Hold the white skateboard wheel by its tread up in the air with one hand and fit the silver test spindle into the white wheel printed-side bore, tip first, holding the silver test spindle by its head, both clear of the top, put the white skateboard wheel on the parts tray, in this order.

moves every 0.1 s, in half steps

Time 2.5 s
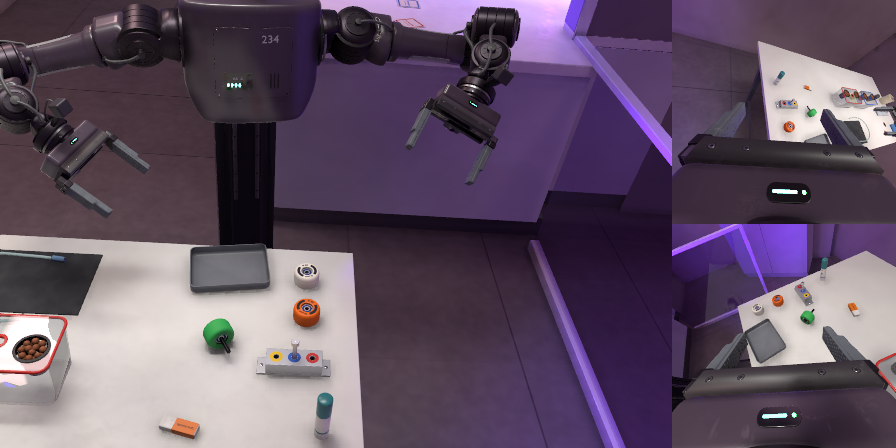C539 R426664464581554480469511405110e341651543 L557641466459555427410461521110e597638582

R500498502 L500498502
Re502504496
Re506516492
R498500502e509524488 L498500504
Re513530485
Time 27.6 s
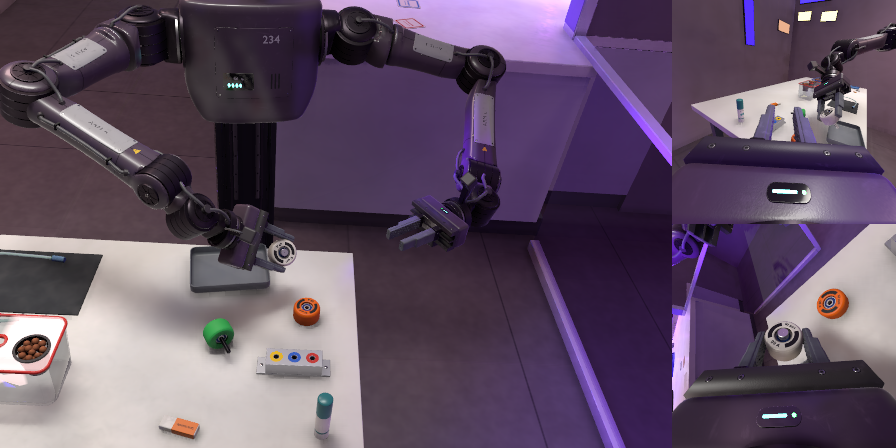C539 R494699469572562530472566430051e381634489 L543679460418498443443500582026e596645576

R455502520552556538500 L496498502
R455502520550558538500
R455502520550560538500 L498498502
R455502520548562536500
R455502520546564534500
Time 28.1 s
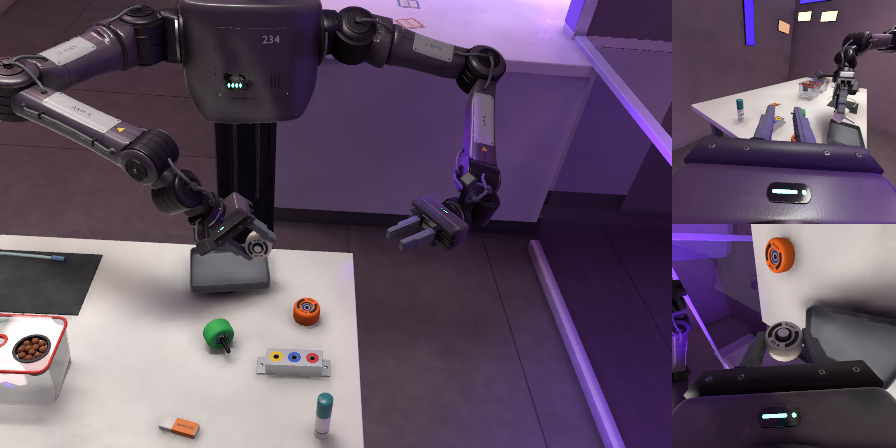C539 R482700474564574522425566495051e372635494 L543679460418498442442500582026e596645575

R455500518546566532500e477496513
R455502518544568532500e481494513
R455508520541570530500e479498513
R455514520539572528500
R457522518537574528500
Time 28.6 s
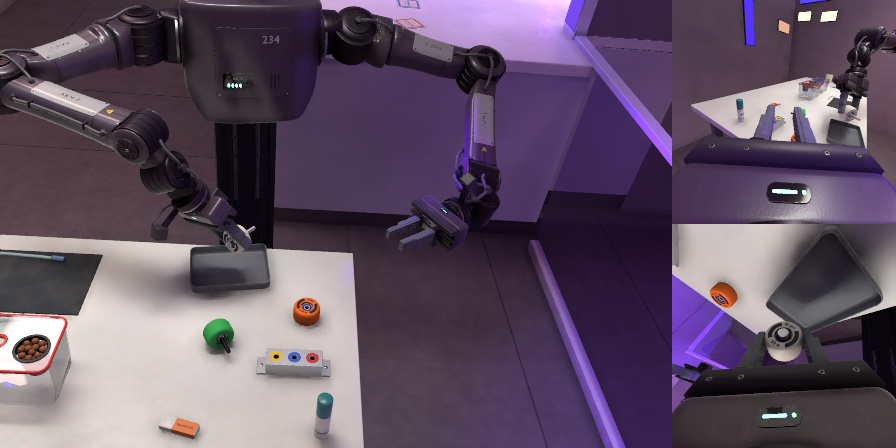C539 R470703479553583514433532567051e365634499 L543679460418498442442500582026e596645575

R461536518537574526500
R469550513533574525500
R478560507529570521500
R488558505521554515500
R494544502510526508500e512510491
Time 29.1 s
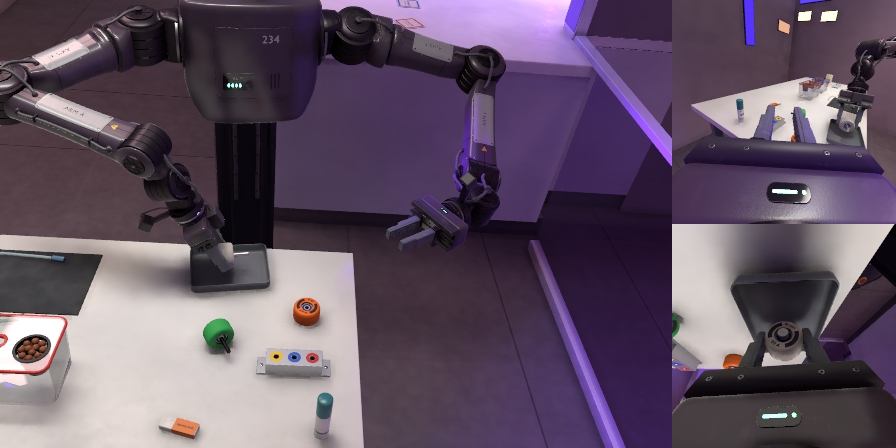C539 R464718481544590508481500598051e364640500 L543679460418499442442500582026e596645575

R498528502502508502500
R498516500
R498510502500500500500
hold
hold
R498502502500500500515
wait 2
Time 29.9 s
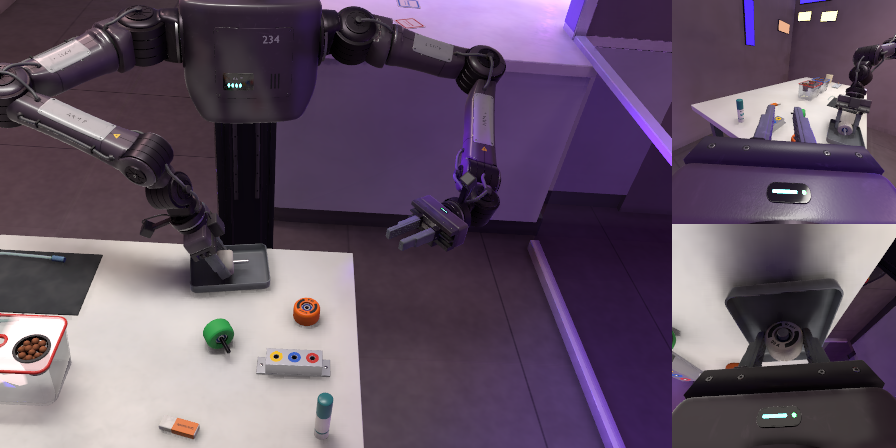C539 R464721481543590508482500598051e365641499 L543679460418498442442500582026e596645575

hold
hold
hold
R498496502
R492484500
